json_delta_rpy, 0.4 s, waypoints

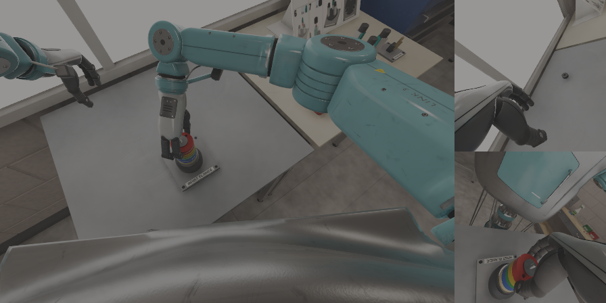R 373 85 925, 0 0 -100, -94 34 0, 52, tips 15 13 124, 21 80 125, 4 80 125. L 500 295 994, -1 0 -100, -100 -1 1, 54, tips 15 -12 125, 21 -80 126, 4 -82 126. Base. Camera 124 -6 1357, 44 -4 -90, -9 -100 0

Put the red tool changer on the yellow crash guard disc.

{"right": {"position": {"x": 0.2, "y": -0.1, "z": 7.4}, "rotation": {"roll": 0.1, "pitch": 0.1, "yaw": -0.3}, "grip": 0.61, "thumb": {"thumb_x": -0.1, "thumb_y": -3.3, "thumb_z": 0.1}, "index": {"index_x": 0.2, "index_y": 4.4, "index_z": 0.0}, "middle": {"middle_x": 0.0, "middle_y": 4.3, "middle_z": 0.1}}, "left": {"position": {"x": 64.7, "y": -60.1, "z": -41.3}, "rotation": {"roll": -0.1, "pitch": -0.1, "yaw": -0.5}, "grip": 0.43, "thumb": {"thumb_x": 0.0, "thumb_y": -9.2, "thumb_z": -1.0}, "index": {"index_x": 0.0, "index_y": 8.6, "index_z": -1.0}, "middle": {"middle_x": 0.0, "middle_y": 4.6, "middle_z": -1.0}}, "base": {"forward": 0.1, "left": 0.0, "turn_left": 0.0}}
